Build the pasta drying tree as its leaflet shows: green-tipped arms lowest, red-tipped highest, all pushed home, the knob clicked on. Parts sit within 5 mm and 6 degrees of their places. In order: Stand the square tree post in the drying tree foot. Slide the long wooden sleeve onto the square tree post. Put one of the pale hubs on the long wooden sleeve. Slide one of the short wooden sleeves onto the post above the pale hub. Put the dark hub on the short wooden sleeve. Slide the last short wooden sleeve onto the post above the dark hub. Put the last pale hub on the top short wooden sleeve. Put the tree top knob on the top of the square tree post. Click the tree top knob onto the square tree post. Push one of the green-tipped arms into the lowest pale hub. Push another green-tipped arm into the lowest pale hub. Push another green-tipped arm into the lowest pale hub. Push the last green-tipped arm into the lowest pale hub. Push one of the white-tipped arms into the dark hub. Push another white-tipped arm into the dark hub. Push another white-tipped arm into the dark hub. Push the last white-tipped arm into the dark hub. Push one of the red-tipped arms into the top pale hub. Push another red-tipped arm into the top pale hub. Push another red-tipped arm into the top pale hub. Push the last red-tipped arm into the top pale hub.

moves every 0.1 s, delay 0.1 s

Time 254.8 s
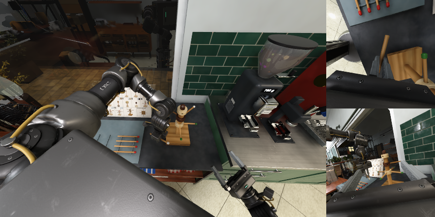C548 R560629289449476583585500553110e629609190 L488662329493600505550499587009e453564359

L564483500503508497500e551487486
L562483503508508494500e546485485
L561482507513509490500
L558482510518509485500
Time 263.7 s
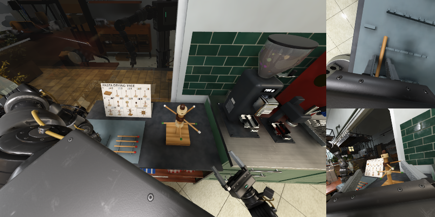C548 R560629289449476583585500553110e629609190 L375699323474597501504500600028e367573324

hold
hold
L500500500
L500499500
L500495500
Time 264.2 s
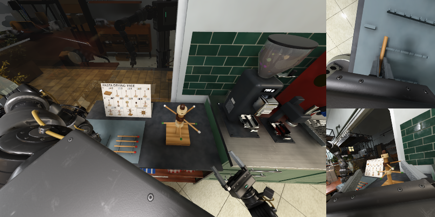C548 R560629289449476583585500553110e629609190 L375699323474597501504500600009e367573324

L501491501
L507485503501503500500
L515480505501508500500
L529478510503514500500
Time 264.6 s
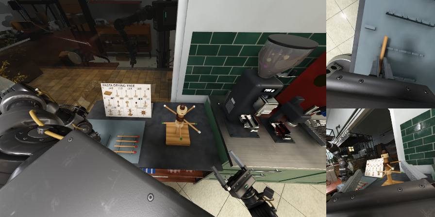C548 R560629289449476583585500553110e629609190 L375696323474597501504500600009e366570323

L542479515504520500500
L554482519505526499500
L562485522506529498500
L566486523506531497500
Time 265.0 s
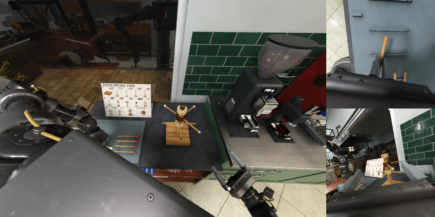C548 R560629289449476583585500553110e629609190 L392687329477596513532494594009e367569325

L567486523506532496500
L566486522506531495500
L566486520505531495500e520505518
L567484518504532494500e522502518
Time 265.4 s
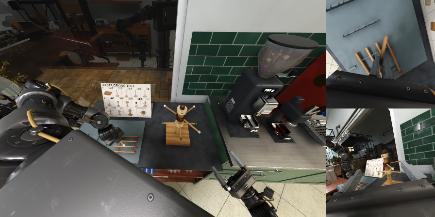C548 R560629289449476583585500553110e629609190 L419681338492595529570485570009e374573332

L567482516503532494500
L565480510502532495500
L563476504502533495500
L562472497501534496500
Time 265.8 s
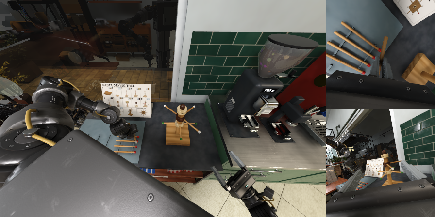C548 R560629289449476583585500553110e629609190 L444675344511594532590477536009e383573340

L561469493500535496500
L559468490499536497500e532486522
L558467490499535497500e536482523
L556468489499534497500
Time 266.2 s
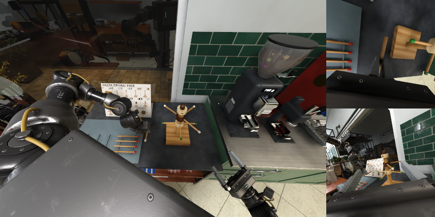C548 R560629289449476583585500553110e629609190 L472661342533592520594471482009e395570348

L551472489498531498500
L544475491498527498500
L536480494499522499500
L528485498499516499500
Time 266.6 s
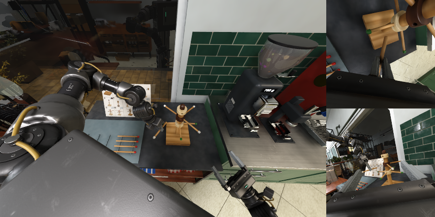C548 R560629289449476583585500553110e628609190 L494649338541591502576467443009e410564356

L521490501499510499500
L514495504500505499500
L509498505
L505500505
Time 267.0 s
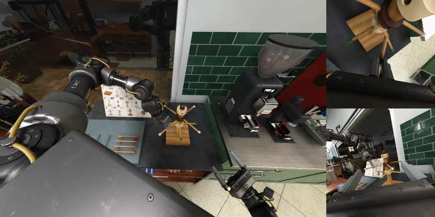C548 R560629289449476583585500553110e628609190 L503645338541591494564466432009e418561358

L503500503
L502500502
L502500502
hold
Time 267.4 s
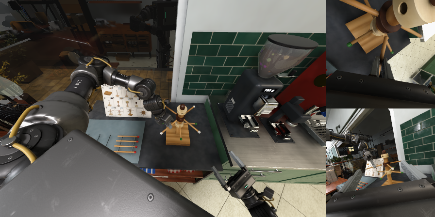C548 R560629289449476583585500553110e629609190 L505645339541591494564466431009e420561359

hold
L500500500
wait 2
L500500501500501500500
L501500503
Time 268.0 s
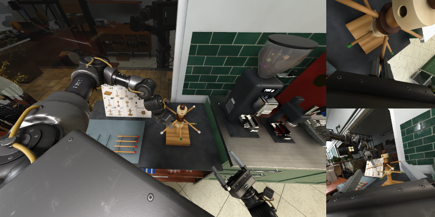C548 R560629289449476583585500553110e629609190 L506645340541591494564466431009e420561359

L503499504
L504499505
L505500505
L506501505
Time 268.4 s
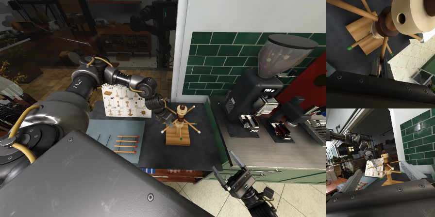C548 R560629289449476583585500553110e629609190 L507644342541591494564466431009e421561359

L507501506e508495502
L508500507e508495502
L506500506e506498501
L504499504500500500500e504502500
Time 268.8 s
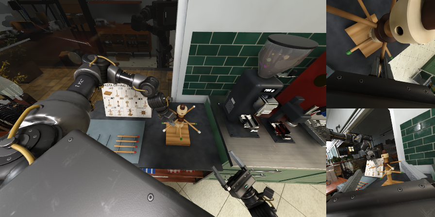C548 R560629289449476583585500553110e629609190 L510645344541591494564466431009e424560360

L502499502e502501500
hold
L501500501
hold
hold
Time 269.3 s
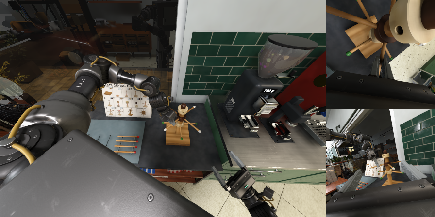C548 R560629289449476583585500553110e629609190 L511645345541591493564466431009e425560360

hold
L500500500500500500519
hold
hold
hold
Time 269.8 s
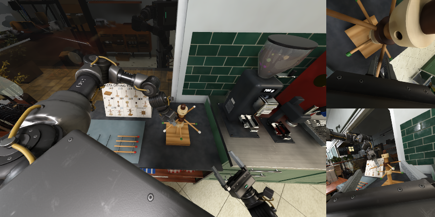C548 R560629289449476583585500553110e629609190 L511645345541591493564466431025e425560360

L499498500
L497494500
L493489501
L487485502500501501500
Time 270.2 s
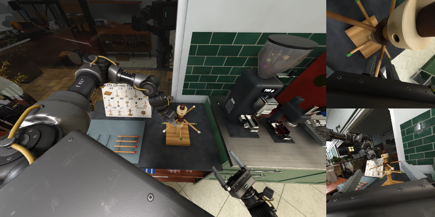C548 R560629289449476583585500553110e628609190 L510644345541591493564466431028e424560360

L477485502500503502500
L467490502500505502500
L456500503500508504500
L446510503500510506500
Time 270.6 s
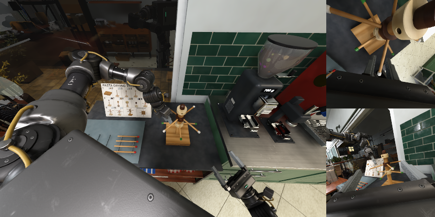C548 R560629289449476582585500553110e628609190 L503639346540592492562467429028e416555358

L441519503501512507500e466501488
L441526503501514508500e470502488
L442531503502516509500e477504490
L444534503503517509500
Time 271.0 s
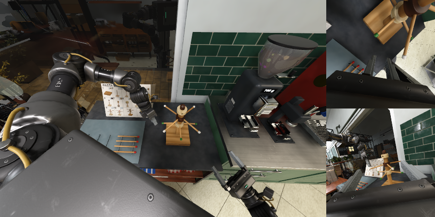C548 R560629289449476582585500553110e629609190 L481644347530595488553473420028e402556353

L445536503504518510500
L445537502504518510500
L445538502505518510500
L446538503506518510500
